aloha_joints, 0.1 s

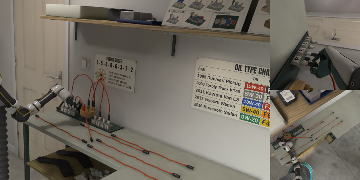R joints 32 3 92 46 -71 -104, 654 -134 896, 81 5 -59, -2 100 6, 13, tips 15 27 124, 15 67 125, 7 44 67, -10 42 59, -22 40 53. Torso joints 316. Base. Camera -541 -1994 1595, 68 69 -25, 72 -69 6
[0.550, 0.057, 1.606, 0.805, -1.233, -1.822, 0.14, 0.015, 0.027, 0.124, 0.015, 0.067, 0.125, 0.007, 0.044, 0.067, -0.010, 0.042, 0.059, -0.022, 0.040, 0.053, 0.316, 0.000, 0.000, 0.000]

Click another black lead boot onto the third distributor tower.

[0.549, 0.059, 1.610, 0.806, -1.234, -1.820, 0.13, 0.015, 0.027, 0.124, 0.015, 0.066, 0.125, 0.006, 0.044, 0.072, -0.010, 0.040, 0.064, -0.022, 0.040, 0.058, 0.316, 0.000, 0.000, 0.000]
